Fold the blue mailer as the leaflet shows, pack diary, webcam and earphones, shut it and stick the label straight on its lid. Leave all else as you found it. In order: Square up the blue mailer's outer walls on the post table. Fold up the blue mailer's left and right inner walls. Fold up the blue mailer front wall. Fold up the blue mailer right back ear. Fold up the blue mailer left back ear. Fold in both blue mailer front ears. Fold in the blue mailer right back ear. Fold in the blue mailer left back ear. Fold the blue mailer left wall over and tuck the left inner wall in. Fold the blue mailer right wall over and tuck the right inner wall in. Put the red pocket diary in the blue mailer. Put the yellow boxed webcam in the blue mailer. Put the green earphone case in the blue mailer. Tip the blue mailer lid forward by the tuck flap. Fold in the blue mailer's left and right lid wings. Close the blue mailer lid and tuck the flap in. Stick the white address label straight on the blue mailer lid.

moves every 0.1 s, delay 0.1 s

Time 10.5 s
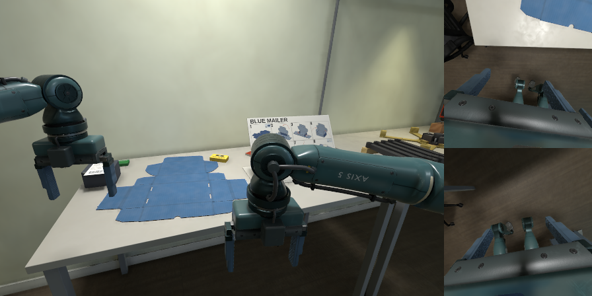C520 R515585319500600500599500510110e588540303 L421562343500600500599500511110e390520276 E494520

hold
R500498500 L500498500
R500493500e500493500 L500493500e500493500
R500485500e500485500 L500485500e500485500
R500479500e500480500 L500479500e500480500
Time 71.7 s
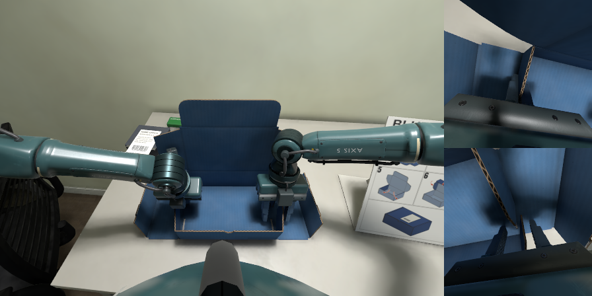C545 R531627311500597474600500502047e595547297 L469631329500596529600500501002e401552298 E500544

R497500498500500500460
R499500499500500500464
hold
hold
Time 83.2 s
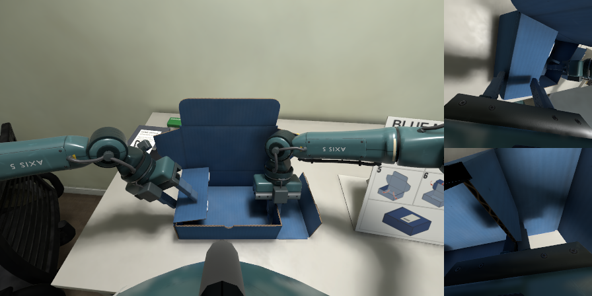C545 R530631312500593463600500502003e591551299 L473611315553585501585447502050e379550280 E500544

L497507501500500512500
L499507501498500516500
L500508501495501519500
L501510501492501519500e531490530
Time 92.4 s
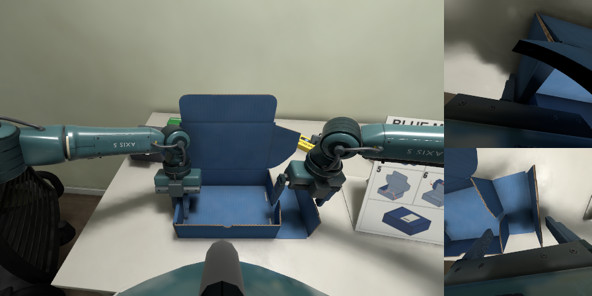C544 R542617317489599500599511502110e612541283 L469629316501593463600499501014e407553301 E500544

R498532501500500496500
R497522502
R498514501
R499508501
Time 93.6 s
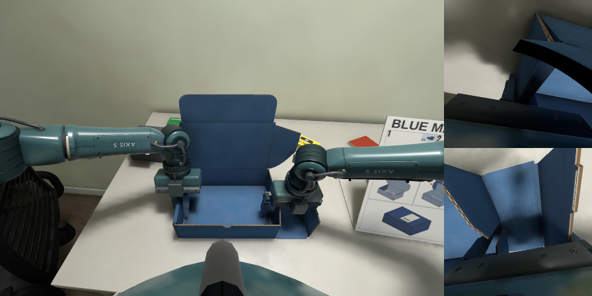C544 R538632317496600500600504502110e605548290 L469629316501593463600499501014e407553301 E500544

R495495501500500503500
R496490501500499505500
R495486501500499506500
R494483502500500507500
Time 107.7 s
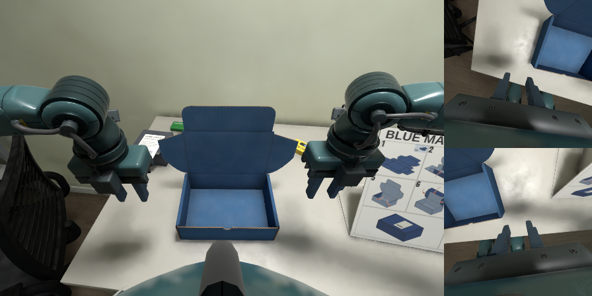C545 R547590306501600499600499502033e615529277 L452589304501600505600499501034e379530282 E500544

B486485521
B484482524
B482479528
R501500500 B480477532
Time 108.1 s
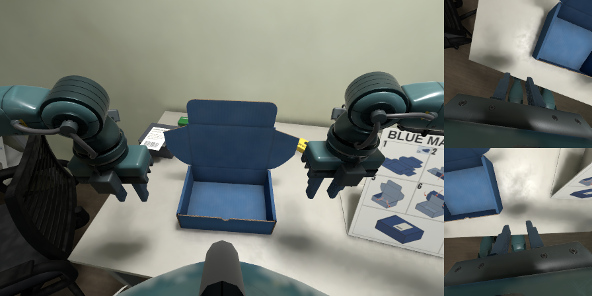C545 R547590306501600499600499502033e615529277 L452589304501600505600499501034e379530283 E500544

B478475535
B476473538
B475471540
B473469543
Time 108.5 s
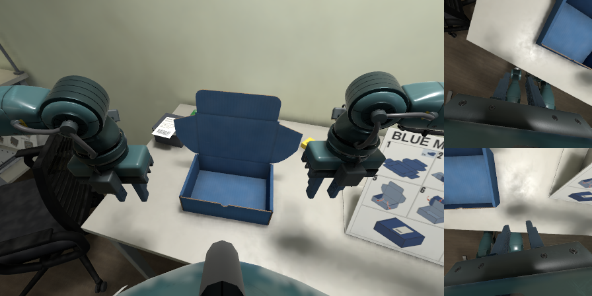C545 R547590306501600499600499502033e615529277 L452589304501600505600499501034e379530284 E500544

B471467545
B470465547
B469463549
B468462551
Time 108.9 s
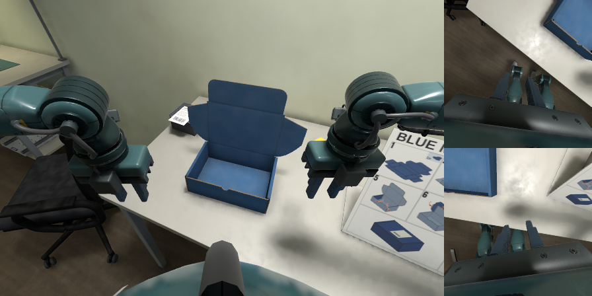C545 R547590306501600499600499502033e615529277 L452589304501600505600499501034e379530285 E500544

B468462553
B467461554
B466460554
B466459555
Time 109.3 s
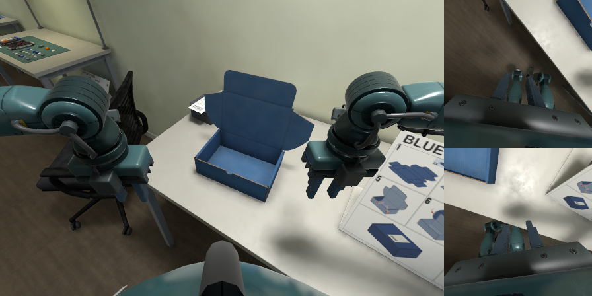C545 R547590306501600499600499502033e615529277 L452589304501600505600499501034e379530285 E500544

B466459555
B466459555
B466460554
B466460554
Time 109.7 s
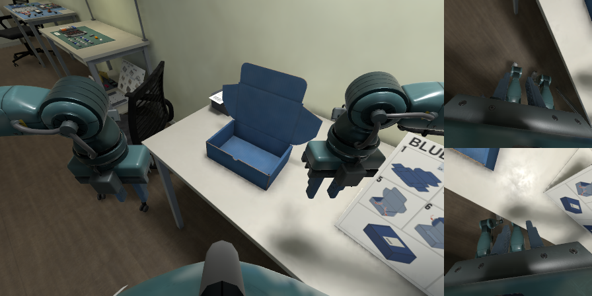C545 R547590306501600499600499502033e615529277 L452589304501600505600499501034e379530285 E500544

R500500500 B467461553
B467461553
B468462552
B469464550
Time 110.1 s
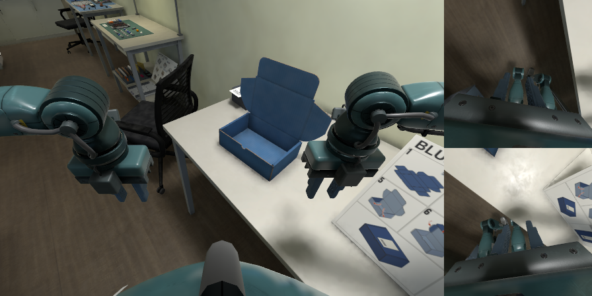C545 R547590306501600499600499502033e616529278 L452589304501600505600499501034e379530280 E500544

B470465547
B471467545
B473468543
B475470541
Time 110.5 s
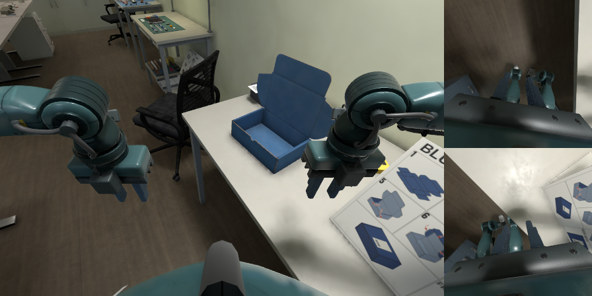C545 R547590306501600499600499502033e615529277 L452589304501600505600499501034e379530284 E500544

B476473538
B478475535
B480477531
B482480528
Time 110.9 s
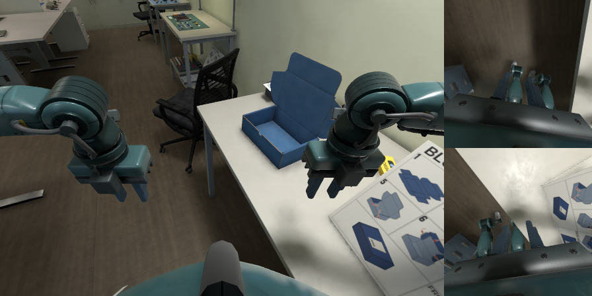C545 R547590306501600499600499502033e615529277 L452589304501600505600499501034e379530283 E500544

B484482525
B486485522
B488487518
B491490514
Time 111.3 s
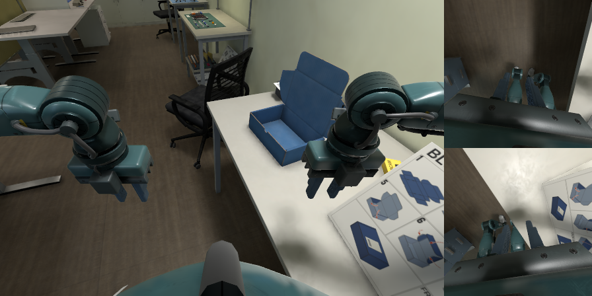C545 R547590306501600499600499502033e615529278 L452589304500600505600499501034e379530282 E500544

B494493510
B496496506
hold
hold
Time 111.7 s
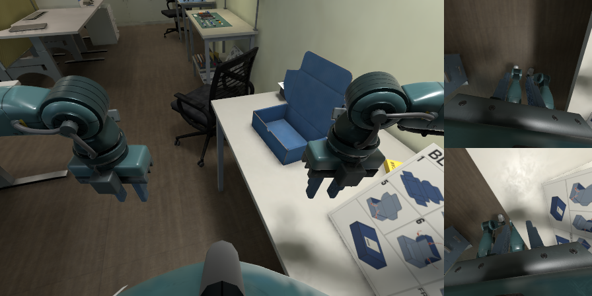C545 R547590306501600499600499502033e616529278 L452589304500600505600499501034e379530281 E500544

hold
R510494508505503499540
R522486516511506499540
R534478524516509499540
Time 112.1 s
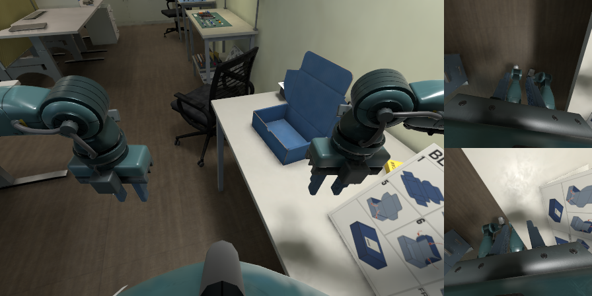C545 R550588309501600504600499499041e617529276 L452589304501600505600499501034e380530280 E500544

R542473530520511498540
R547471533522513497540
R549471533521513497540
R550473530516511498537
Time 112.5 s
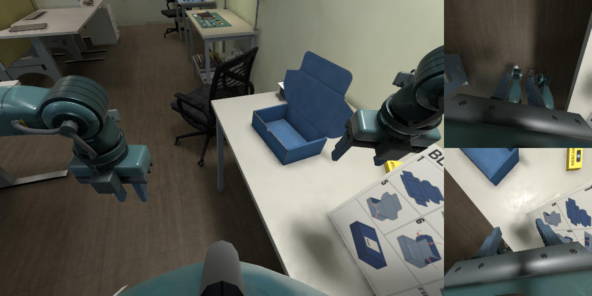C545 R569577322507594533598499481077e625529262 L452589304501600505600499501034e379530281 E500544

R551476528511510498500
R553480525505509499500
R555483522500507500500
R556486519496506501500e500496497
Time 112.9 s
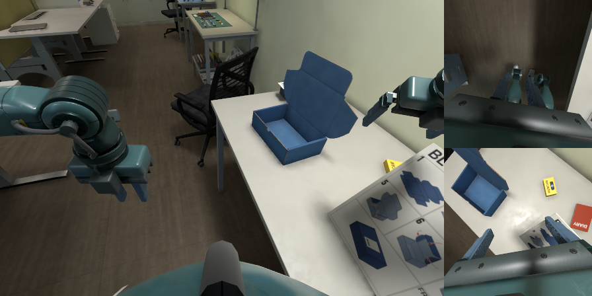C545 R592567334514589544594501467110e628532252 L452589304501600505600499501034e379530281 E500544

R556489517493505501500
R556491516491505502500
R557494514490505502500
R557502507490506502500
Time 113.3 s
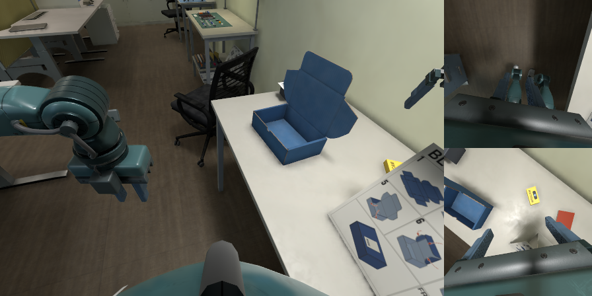C545 R617562342515594532591499459110e628530253 L452589304501600505600499501034e379530281 E500544

R555513499490507503500
R547527488491508504500
R538538478493508504500
R529545471495508503500
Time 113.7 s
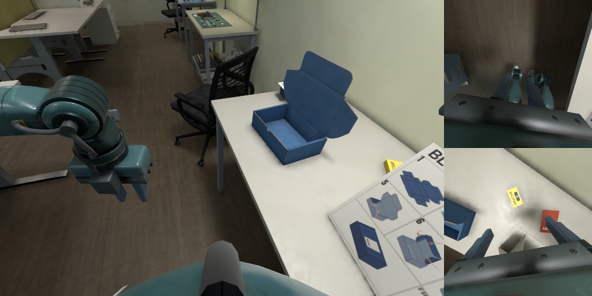C545 R640570339512598516586498450110e627530257 L452589304501600505600499501034e379530280 E500544

R521547467496508503500
R517548466496507504500
R516548466496507504500
R516548466496507504500
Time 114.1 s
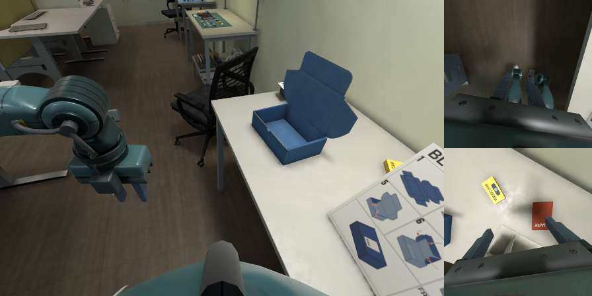C545 R650591325508599509580499440110e630536247 L452589304501600505600499501034e379530281 E500544

R517547466497507504500
R517547466497507503500
R516546468496507503500
R513538474497506503500
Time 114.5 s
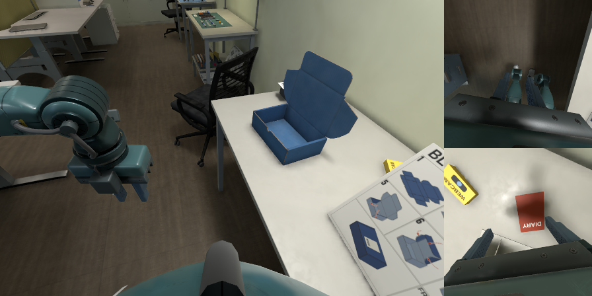C545 R657612310503600503573500432110e631539239 L452589304501600505600499501034e379530281 E500544

R509526481498504502500
R505513490499502501500
hold
hold
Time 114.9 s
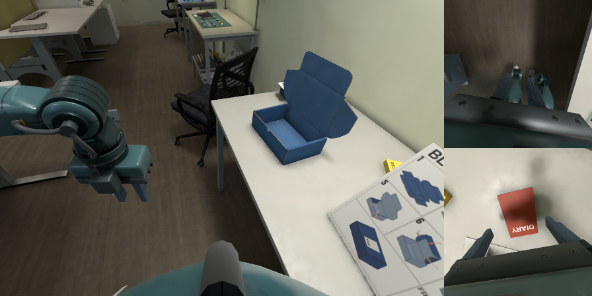C545 R661622303500600500569500428110e631540239 L452589304500600505600499501034e379530281 E500544

hold
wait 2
R499499500
hold
hold
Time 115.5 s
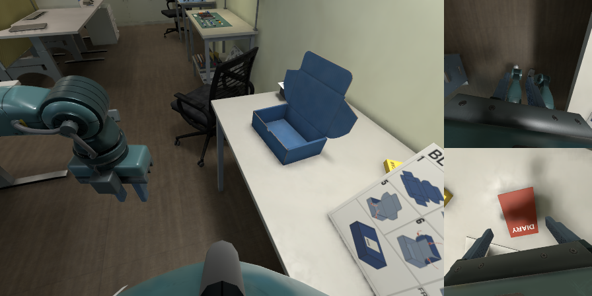C545 R660622303500600500569500428110e631540239 L452589304500600505600499501034e379530281 E500544

hold
R501508499
R502518498
R502525498500501500500
R501528498
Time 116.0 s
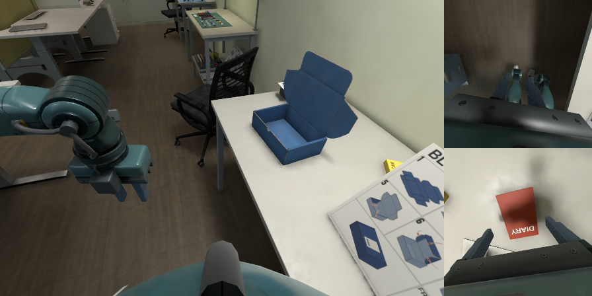C545 R661625302500600500569500428110e631541240 L452589304500600505600499501034e380530281 E500544

R500526499
R500521499
R500515500
R500511500
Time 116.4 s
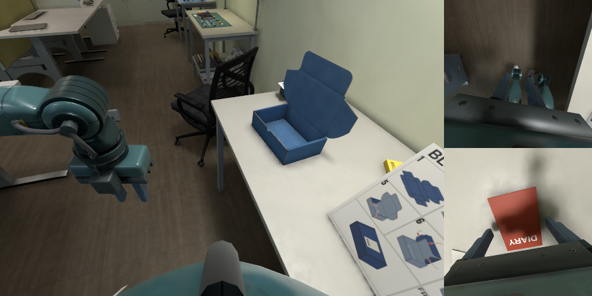C545 R661637302500600500569500427110e630543245 L452589304500600505600499501034e379530281 E500544

hold
R500501500
hold
hold
R500500500500500500495
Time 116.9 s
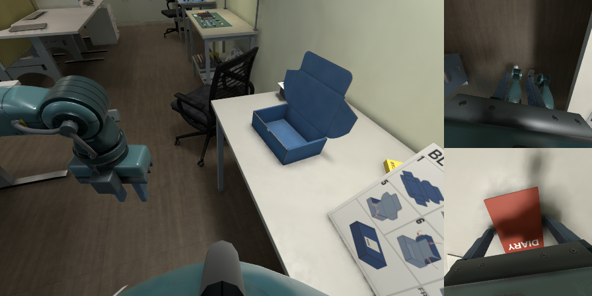C545 R661639302500600500569500427110e630544246 L452589304500600505600499501034e379530281 E500544

hold
R500500500500500500495
hold
R500500500500500500495
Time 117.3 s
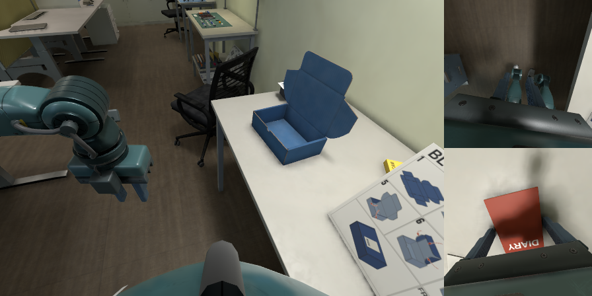C545 R661639302500600500569500427101e630544246 L452589304500600505600499501034e379530281 E500544

hold
R500500500500500500495
hold
R500500500500500500495
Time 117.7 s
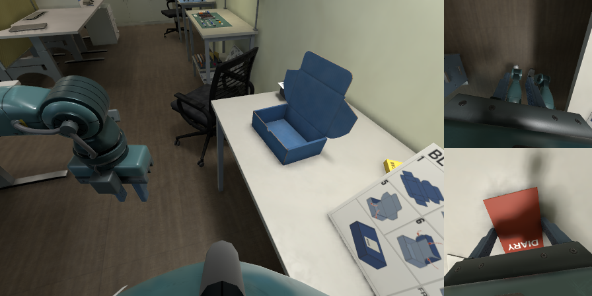C545 R661639302500600500569500427091e630544246 L452589304500600505600499501034e379530281 E500544

hold
hold
hold
R500500500500500500495
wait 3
R500487500
R499472502500501500500
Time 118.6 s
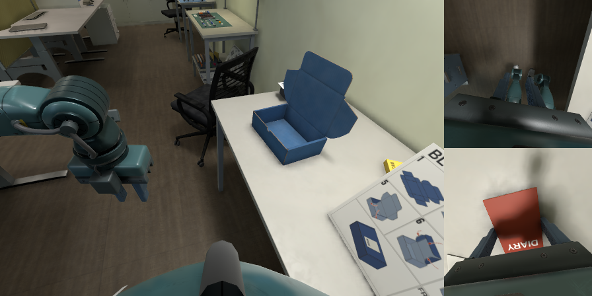C545 R661639302500600500569500427089e630544246 L452589304500600505600499501034e379530280 E500544

R494458511502505500500
R488450521504509499500
R485448528506512499500
R483449531507513499500
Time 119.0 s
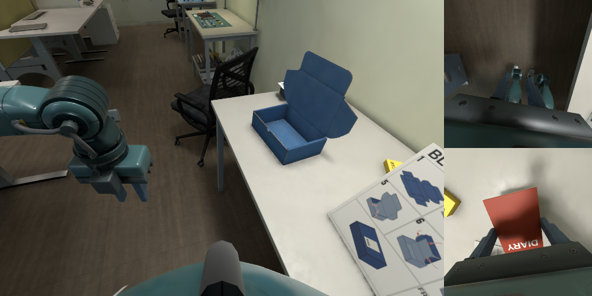C545 R658622307501600503563502423089e631541240 L452589304500600505600499501034e379530281 E500544

R482450532506513498500
R482450532506513498500
R482449532507514498500
R482450532507514499500
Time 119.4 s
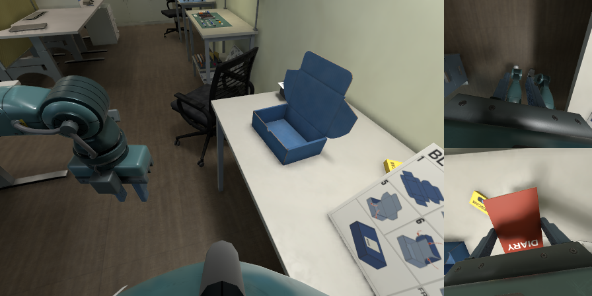C545 R651600321506599513547509412089e631539240 L452589304500600505600500501034e379530281 E500544

R483450532507513499500
R482450532507513498500e495488523
R479451532507515499500e493485526
R474456531507517500500
